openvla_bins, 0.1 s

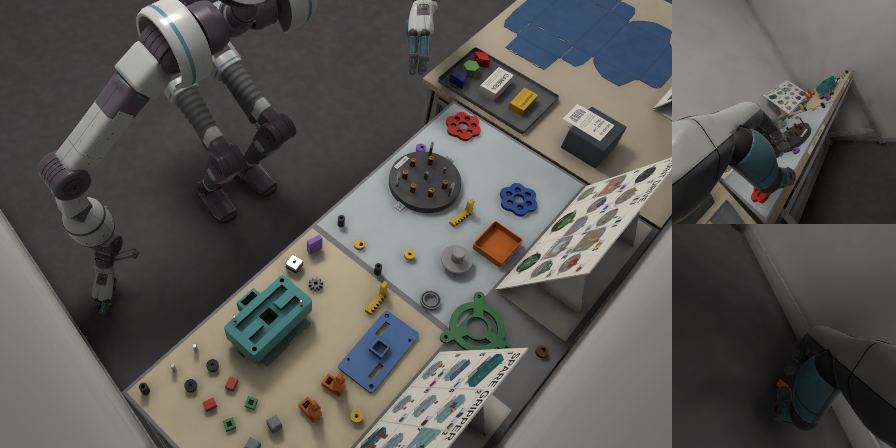R -831 285 2456, -17 55 82, -15 81 -57, 12, tips 24 35 133, 26 81 135, 9 54 93. L 215 -434 1836, -3 88 47, -1 -47 88, 30, tips 21 -33 153, 30 -83 155, 6 -83 155. Base. Camera 2249, 3 -56 -83

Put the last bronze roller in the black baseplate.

128 130 131 128 128 128 25 128 128 128 128 128 128 128 128 128 128 128 128 128 128 128 64 128 128 128 128 128 128 128 128 128 128 128 128
